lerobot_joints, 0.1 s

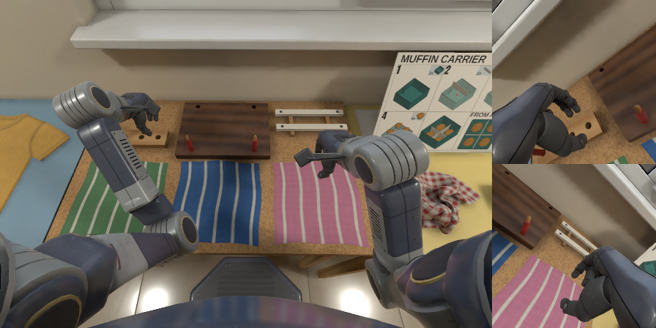R joints 55 21 -67 138 9 -110 23, 367 -177 154, 0 0 -100, 100 -1 0, 23, tips 15 20 125, 15 74 125, 6 44 74, -10 40 66, -21 39 60. L joints -18 29 39 108 -2 -93 -25, 511 270 127, 5 0 -100, -100 1 -5, 35, tips 14 -22 125, 24 -72 126, 6 -72 125, -10 -41 64, -22 -39 58. Torso joints 538. Base. Head 0 60. Camera 99 0 622, 50 0 -87, 0 -100 0
{"right_j1.pos": 55.0, "right_j2.pos": 20.6, "right_j3.pos": -67.0, "right_j4.pos": 138.1, "right_j5.pos": 9.0, "right_j6.pos": -109.7, "right_j7.pos": 23.1, "right_grip.pos": 24, "right_thumb_x.pos": 14.9, "right_thumb_y.pos": 20.3, "right_thumb_z.pos": 124.6, "right_index_x.pos": 15.1, "right_index_y.pos": 73.6, "right_index_z.pos": 125.0, "right_middle_x.pos": 6.0, "right_middle_y.pos": 43.8, "right_middle_z.pos": 74.4, "right_ring_x.pos": -9.9, "right_ring_y.pos": 39.9, "right_ring_z.pos": 66.1, "right_little_x.pos": -21.5, "right_little_y.pos": 39.3, "right_little_z.pos": 59.6, "left_j1.pos": -17.5, "left_j2.pos": 28.5, "left_j3.pos": 39.2, "left_j4.pos": 107.8, "left_j5.pos": -1.9, "left_j6.pos": -92.9, "left_j7.pos": -25.2, "left_grip.pos": 37, "left_thumb_x.pos": 14.4, "left_thumb_y.pos": -21.7, "left_thumb_z.pos": 124.7, "left_index_x.pos": 23.6, "left_index_y.pos": -72.1, "left_index_z.pos": 125.8, "left_middle_x.pos": 6.1, "left_middle_y.pos": -72.1, "left_middle_z.pos": 125.2, "left_ring_x.pos": -9.6, "left_ring_y.pos": -40.8, "left_ring_z.pos": 64.5, "left_little_x.pos": -21.7, "left_little_y.pos": -39.5, "left_little_z.pos": 58.3, "t1.pos": 538.0, "forward.pos": 0.0, "left.pos": 0.0, "turn_left.pos": 0.0, "pan.pos": 0.1, "tilt.pos": 60.1}

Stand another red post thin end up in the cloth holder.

{"right_j1.pos": 54.8, "right_j2.pos": 20.8, "right_j3.pos": -66.8, "right_j4.pos": 138.2, "right_j5.pos": 9.2, "right_j6.pos": -109.9, "right_j7.pos": 23.3, "right_grip.pos": 25, "right_thumb_x.pos": 15.1, "right_thumb_y.pos": 20.4, "right_thumb_z.pos": 124.4, "right_index_x.pos": 14.9, "right_index_y.pos": 73.6, "right_index_z.pos": 125.0, "right_middle_x.pos": 5.9, "right_middle_y.pos": 43.4, "right_middle_z.pos": 74.3, "right_ring_x.pos": -9.9, "right_ring_y.pos": 39.9, "right_ring_z.pos": 66.4, "right_little_x.pos": -21.3, "right_little_y.pos": 39.3, "right_little_z.pos": 59.7, "left_j1.pos": -9.3, "left_j2.pos": 33.7, "left_j3.pos": 41.4, "left_j4.pos": 101.4, "left_j5.pos": -0.2, "left_j6.pos": -92.8, "left_j7.pos": -34.1, "left_grip.pos": 37, "left_thumb_x.pos": 14.6, "left_thumb_y.pos": -22.6, "left_thumb_z.pos": 124.4, "left_index_x.pos": 23.6, "left_index_y.pos": -72.3, "left_index_z.pos": 125.8, "left_middle_x.pos": 6.1, "left_middle_y.pos": -72.3, "left_middle_z.pos": 125.2, "left_ring_x.pos": -9.6, "left_ring_y.pos": -41.0, "left_ring_z.pos": 65.3, "left_little_x.pos": -20.7, "left_little_y.pos": -39.5, "left_little_z.pos": 59.2, "t1.pos": 537.6, "forward.pos": 0.0, "left.pos": 0.0, "turn_left.pos": 0.0, "pan.pos": 0.0, "tilt.pos": 60.1}
